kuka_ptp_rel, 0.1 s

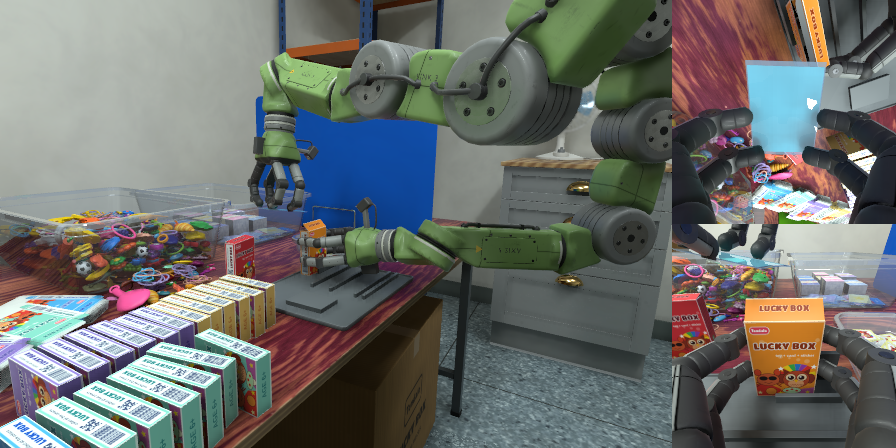R joints -35 -18 13 98 97 42 -28, 556 -36 58, 99 1 -15, 1 -100 1, 59, tips 18 -37 146, 18 38 146, -18 38 146, -18 -37 146. L joints -22 37 51 16 44 -138 50, 614 24 135, -2 16 -99, -93 37 8, 52, tips 18 34 132, 18 -33 131, -18 -25 129, -18 25 129. Torso joints 563. Base. Camera 98 622 269, 52 -83 -20, -85 -53 1

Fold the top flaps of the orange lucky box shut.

R: PTP_REL {A1 0.04, A2 0.03, A3 -0.01, A4 -0.04, A5 0.03, A6 -0.05, A7 0.01}
R: GRIP(44.0)
L: PTP_REL {A1 -0.29, A2 -3.82, A3 4.95, A4 -0.64, A5 0.83, A6 -2.76, A7 0.77}
L: GRIP(36.3)
